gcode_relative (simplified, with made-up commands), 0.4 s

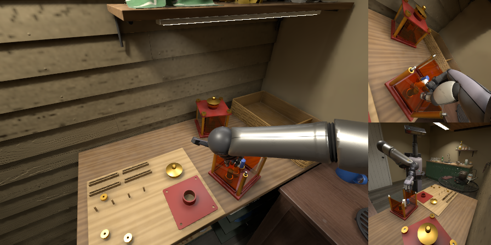R 499 -165 139, -1 -2 -100, 71 -70 1, 1, tips 13 32 105, 18 45 106, 4 46 105, -11 43 102. Base. Camera 137 -4 595, 79 -2 -61, -2 -100 0

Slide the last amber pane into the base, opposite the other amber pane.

G91 G1 X-0.2 Y-0.1 Z4.3 A0.1 B-0.4 C0.0 S0.0
